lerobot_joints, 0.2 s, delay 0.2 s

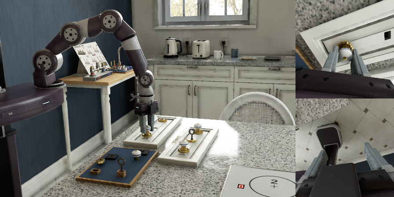R joints 30 -4 12 126 0 46 -30, 289 -319 286, 0 0 -100, 0 -100 0, 94. L joints 28 47 14 97 0 22 -47, 417 381 50, -1 0 -100, 33 94 0, 33. Torso joints 786. Base. Camera 1188 -900 551, -50 84 -24, 86 50 -3
{"right_j1.pos": 29.8, "right_j2.pos": -4.5, "right_j3.pos": 11.6, "right_j4.pos": 126.5, "right_j5.pos": 0.0, "right_j6.pos": 46.4, "right_j7.pos": -29.8, "right_grip.pos": 100, "left_j1.pos": 28.3, "left_j2.pos": 47.3, "left_j3.pos": 14.0, "left_j4.pos": 96.9, "left_j5.pos": -0.4, "left_j6.pos": 22.0, "left_j7.pos": -47.1, "left_grip.pos": 35, "t1.pos": 786.3, "forward.pos": 0.0, "left.pos": 0.0, "turn_left.pos": 0.0}

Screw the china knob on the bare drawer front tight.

{"right_j1.pos": 29.8, "right_j2.pos": -4.0, "right_j3.pos": 11.0, "right_j4.pos": 127.0, "right_j5.pos": 0.0, "right_j6.pos": 46.0, "right_j7.pos": -29.9, "right_grip.pos": 100, "left_j1.pos": 28.3, "left_j2.pos": 46.2, "left_j3.pos": 16.3, "left_j4.pos": 95.9, "left_j5.pos": -0.5, "left_j6.pos": 21.6, "left_j7.pos": -102.2, "left_grip.pos": 28, "t1.pos": 787.5, "forward.pos": 0.1, "left.pos": 0.1, "turn_left.pos": 0.0}
